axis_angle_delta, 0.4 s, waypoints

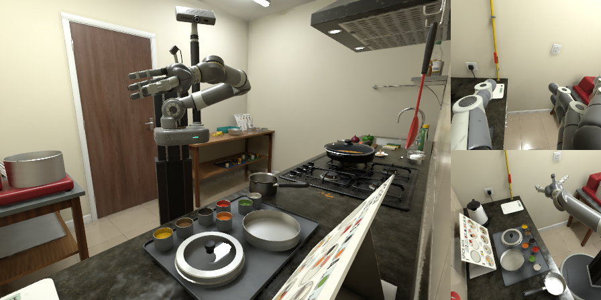R 544 -164 462, 24 -93 -26, -96 -27 10, 109, tips 0 -74 180, 30 126 155, 0 59 182, -30 69 184. Camera 1299 -174 419, -91 35 -22, 36 93 0

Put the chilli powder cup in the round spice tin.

position: 0.3 2.3 -2.2; rotation: 0.69 0.46 0.56 4.2; gripper: 9.4; thumb: 0.0 0.8 0.0; index: 0.0 0.0 0.0; middle: 0.0 -0.8 -0.2; ring: 0.0 -2.2 0.2
